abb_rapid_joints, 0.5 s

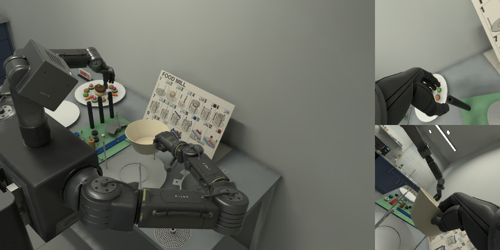R joints 77 46 -98 107 -17 16 90, 474 11 212, 11 62 -78, 14 76 63, 0, tips 14 37 103, 19 45 105, 5 45 105, -9 36 47, -18 35 42. L joints 104 56 -123 64 82 -43 42, 638 496 200, 0 0 -100, -90 -43 0, 39, tips 13 -14 105, 18 -65 105, 3 -66 105, -10 -66 102, -23 -68 92. Torso joints 840. Base. Camera -223 -688 1063, 62 50 -60, 66 -75 5
T_ROB_R: MoveAbsJ [77.0,46.5,-97.7,107.0,-17.3,16.3,89.6], vmax, fine, tool0;
T_ROB_R: g_MoveTo 0.0;
T_ROB_R: Set_thumb [13.6,36.6,102.9];
T_ROB_R: Set_index [19.4,44.7,105.1];
T_ROB_R: Set_middle [5.4,45.2,105.2];
T_ROB_R: Set_ring [-8.7,35.7,46.7];
T_ROB_R: Set_little [-18.3,34.8,42.5];
T_ROB_L: MoveAbsJ [103.9,56.4,-123.4,64.0,82.4,-43.4,41.6], vmax, fine, tool0;
T_ROB_L: g_MoveTo 39.5;
T_ROB_L: Set_thumb [12.6,-13.6,104.8];
T_ROB_L: Set_index [17.7,-65.4,105.1];
T_ROB_L: Set_middle [3.4,-66.0,105.3];
T_ROB_L: Set_ring [-10.4,-66.2,102.2];
T_ROB_L: Set_little [-23.1,-67.7,91.9];
Set_torso [840.4];
Set_base [0.0,0.0,0.0];

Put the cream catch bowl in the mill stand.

T_ROB_R: MoveAbsJ [56.9,38.9,-91.8,101.3,-20.3,12.6,76.5], vmax, fine, tool0;
T_ROB_R: Set_thumb [22.1,79.6,63.6];
T_ROB_R: Set_index [12.8,16.7,86.1];
T_ROB_R: Set_middle [2.2,18.6,83.5];
T_ROB_R: Set_ring [-8.5,35.6,46.8];
T_ROB_R: Set_little [-18.0,34.7,42.4];
T_ROB_L: g_MoveTo 39.3;
T_ROB_L: Set_thumb [12.7,-13.3,104.9];
T_ROB_L: Set_index [17.6,-66.0,105.6];
T_ROB_L: Set_middle [3.4,-65.8,105.8];
T_ROB_L: Set_ring [-10.5,-66.5,102.2];
T_ROB_L: Set_little [-23.2,-67.5,91.9];
Set_base [-0.1,-0.1,0.0];
